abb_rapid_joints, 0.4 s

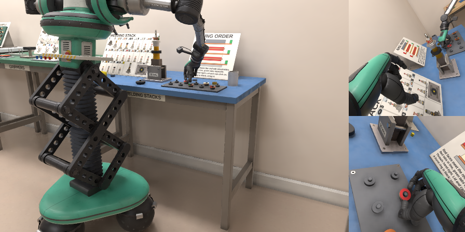R joints 81 72 -104 97 116 -33 -45, 456 -272 766, -11 9 -99, 64 77 0, 18, tips 17 23 107, 17 69 108, 6 44 74, -10 40 66, -22 39 60. L joints -4 93 12 119 138 -40 -52, 455 216 1040, 21 -37 -91, -46 78 -42, 47, tips 15 -4 125, 15 -90 125, 7 -43 74, -10 -40 66, -22 -39 60. Torso joints 241. Base. Camera -790 -1147 1049, 76 58 -30, 61 -79 -1
T_ROB_R: MoveAbsJ [80.9,72.1,-104.2,97.5,116.3,-33.3,-44.5], vmax, fine, tool0;
T_ROB_R: g_MoveTo 18.3;
T_ROB_R: Set_thumb [16.7,23.1,106.6];
T_ROB_R: Set_index [17.3,69.4,107.9];
T_ROB_R: Set_middle [6.3,43.6,74.2];
T_ROB_R: Set_ring [-9.9,40.1,65.9];
T_ROB_R: Set_little [-21.6,38.8,59.6];
T_ROB_L: MoveAbsJ [-4.1,92.9,12.2,118.7,137.7,-40.2,-52.3], vmax, fine, tool0;
T_ROB_L: g_MoveTo 47.5;
T_ROB_L: Set_thumb [15.0,-3.9,124.5];
T_ROB_L: Set_index [14.9,-89.6,125.1];
T_ROB_L: Set_middle [6.5,-43.1,73.8];
T_ROB_L: Set_ring [-10.1,-40.3,65.9];
T_ROB_L: Set_little [-21.7,-39.1,59.7];
Set_torso [241.3];
Set_base [0.0,0.0,0.0];

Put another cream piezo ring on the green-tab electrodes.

T_ROB_R: MoveAbsJ [80.9,72.2,-104.2,97.5,116.2,-33.3,-44.6], vmax, fine, tool0;
T_ROB_R: g_MoveTo 13.9;
T_ROB_R: Set_thumb [17.2,23.8,106.6];
T_ROB_R: Set_index [17.7,64.8,108.0];
T_ROB_R: Set_middle [6.3,43.9,74.0];
T_ROB_R: Set_ring [-10.6,40.2,66.0];
T_ROB_R: Set_little [-21.3,39.2,59.1];
T_ROB_L: MoveAbsJ [-4.2,93.1,12.2,118.6,137.9,-40.1,-52.5], vmax, fine, tool0;
T_ROB_L: g_MoveTo 47.8;
T_ROB_L: Set_thumb [15.1,-3.6,124.5];
T_ROB_L: Set_index [14.9,-89.8,125.1];
T_ROB_L: Set_middle [6.5,-43.1,73.7];
T_ROB_L: Set_ring [-10.1,-40.4,66.0];
T_ROB_L: Set_little [-21.0,-39.0,59.2];
Set_base [0.0,0.1,0.0];
